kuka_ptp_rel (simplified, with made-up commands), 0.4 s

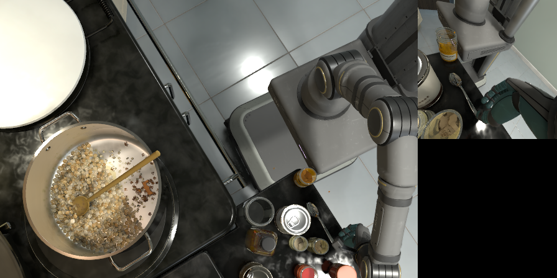R joints -79 31 -13 92 11 76 -135, 211 355 54, 41 -4 -91, -86 -36 -37, 15, tips 12 25 104, 18 53 105, 3 53 105. Torso joints 529. Camera 493 174 1209, -8 -17 -98, -90 44 0

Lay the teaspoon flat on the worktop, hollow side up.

PTP_REL {A1 -10.19, A2 -14.84, A3 0.99, A4 7.74, A5 -13.95, A6 -1.30, A7 14.62}
GRIP(15.0)
